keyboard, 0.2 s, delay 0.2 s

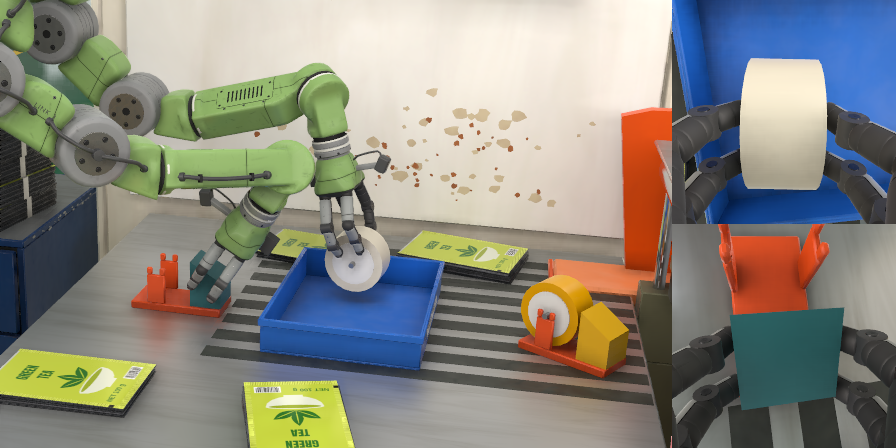R -171 667 1666, -47 83 29, 27 -17 95, 53, tips 19 -35 146, 18 35 146, -18 34 146, -18 -35 146. L 54 618 1725, 26 96 -8, -32 1 -95, 42, tips 18 28 146, 18 -30 146, -18 -30 146, -18 29 146. Camera 721, 1 32 95, 100 -4 0

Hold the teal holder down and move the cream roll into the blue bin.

R> x15 L> a1 f4 x15
